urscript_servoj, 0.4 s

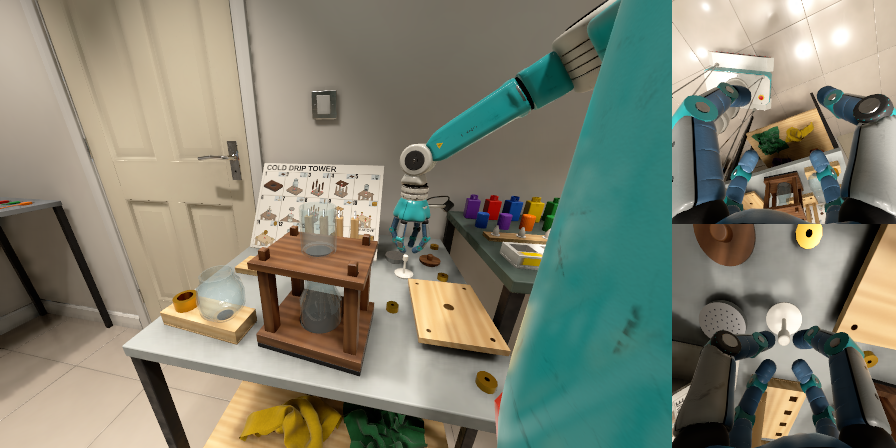R joints 38 99 -70 97 -82 54 100, 332 -588 85, 1 0 -100, 5 100 0, 26, tips 0 -20 123, 20 0 123, 0 20 123, -20 0 123. L joints 95 94 -65 131 -60 96 111, 307 320 378, 1 0 -100, 63 77 0, 77, tips 0 45 123, 45 0 123, 0 -46 123, -46 0 123. Torso joints 441. Base. Head -50 20. Camera 136 -71 335, 61 -72 -34, -77 -64 0
servoj([0.6590, 1.7280, -1.2190, 1.6967, -1.4318, 0.9423, 1.7415]) # right
rq_move(202) # right
set_thumb([0.000, -0.020, 0.123]) # right
set_index([0.020, 0.000, 0.123]) # right
set_middle([0.000, 0.020, 0.123]) # right
set_ring([-0.020, 0.000, 0.123]) # right
servoj([1.6662, 1.6452, -1.1260, 2.2803, -1.0529, 1.6799, 1.9380]) # left
rq_move(98) # left
set_thumb([0.000, 0.045, 0.123]) # left
set_index([0.045, 0.000, 0.123]) # left
set_middle([0.000, -0.046, 0.123]) # left
set_ring([-0.046, 0.000, 0.123]) # left
set_torso([0.441])
set_base([0.000, 0.000, 0.0000])
set_head([-0.8712, 0.3481])

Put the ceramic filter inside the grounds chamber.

servoj([0.6339, 1.6830, -1.2326, 1.6622, -1.4576, 0.9053, 1.7447]) # right
set_base([0.000, 0.000, -0.0001])
